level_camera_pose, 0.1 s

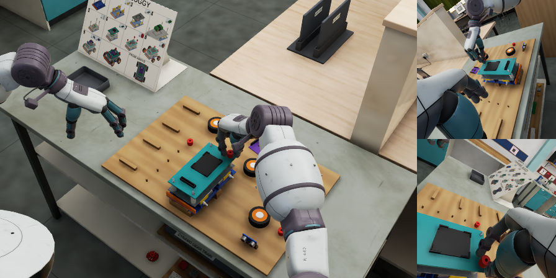R 60 1014 917, -4 100 5, -53 -6 85, 0, tips 7 46 153, 37 67 155, 9 56 87. L -315 920 908, 0 100 0, -99 0 -13, 113, tips 21 9 153, 34 -124 155, 9 -125 155. Base. Camera 1905, 0 72 69, 100 0 0
R515753479496600505447494585000t500500500i500500500m500500500 L421730477500600500401500487113t500500500i500500500m500500500 B500500500

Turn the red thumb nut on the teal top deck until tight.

Rt510506499i496492498 Lm500499500
